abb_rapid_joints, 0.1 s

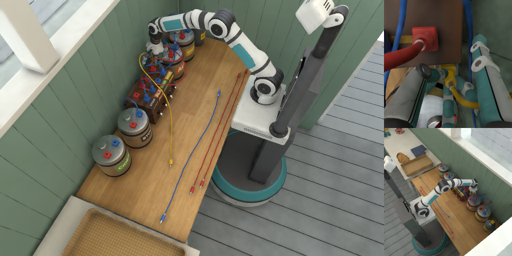R joints 8 45 74 7 53 44, 742 -67 185, 15 7 -99, 57 -82 3, 10, tips 0 -13 145, 72 -24 154, 9 12 146, -6 10 145, -29 -9 148. Torso joints 667. Base. Camera 66 958 1395, 20 -47 -86, -92 -38 0
MoveAbsJ [7.6,45.3,73.7,6.6,53.1,43.6], vmax, fine, tool0;
g_MoveTo 10.2;
Set_thumb [0.0,-12.6,144.8];
Set_index [71.8,-23.5,153.7];
Set_middle [9.4,12.0,145.6];
Set_ring [-6.1,9.7,145.2];
Set_little [-28.6,-9.2,147.6];
Set_torso [667.0];
Set_base [0.0,0.0,0.0];

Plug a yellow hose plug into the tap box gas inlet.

MoveAbsJ [7.6,45.7,73.5,6.5,53.6,43.7], vmax, fine, tool0;
g_MoveTo 23.0;
Set_thumb [0.0,20.1,118.2];
Set_index [75.9,-25.1,152.2];
Set_middle [-10.1,-15.8,119.8];
Set_ring [11.3,-16.3,121.5];
Set_little [-27.6,-8.6,146.4];
Set_torso [666.0];
Set_base [0.1,0.0,0.0];
